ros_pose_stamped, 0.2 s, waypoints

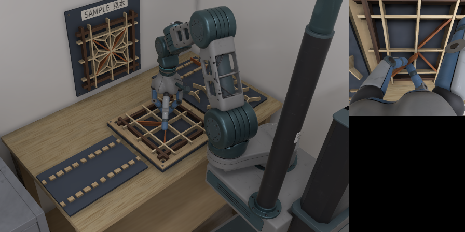R 471 104 863, -3 2 -100, 63 78 0, 0, tips 0 -10 158, 129 0 133, 0 9 158, -121 0 140. Base. Camera -408 785 1759, 59 -49 -64, -60 -80 5
pose: {position: {x: 0.4715, y: 0.1045, z: 0.8632}, orientation: {x: -0.334, y: -0.943, z: -0.003, w: 0.015}}
gripper: {position: 0.0000}
thumb: {thumb_x: 0.0000, thumb_y: -0.0101, thumb_z: 0.1584}
index: {index_x: 0.1289, index_y: 0.0000, index_z: 0.1332}
middle: {middle_x: 0.0000, middle_y: 0.0090, middle_z: 0.1579}
ring: {ring_x: -0.1205, ring_y: 0.0000, ring_z: 0.1403}
base: {forward: 0.0000, left: 0.0000, turn_left: 0.000}

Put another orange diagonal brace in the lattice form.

pose: {position: {x: 0.4723, y: 0.1030, z: 0.8595}, orientation: {x: -0.332, y: -0.943, z: -0.008, w: 0.021}}
thumb: {thumb_x: 0.0000, thumb_y: -0.0032, thumb_z: 0.1551}
index: {index_x: 0.1284, index_y: 0.0000, index_z: 0.1327}
middle: {middle_x: 0.0000, middle_y: -0.0018, middle_z: 0.1519}
ring: {ring_x: -0.1206, ring_y: 0.0000, ring_z: 0.1402}
base: {forward: 0.0001, left: 0.0000, turn_left: 0.000}
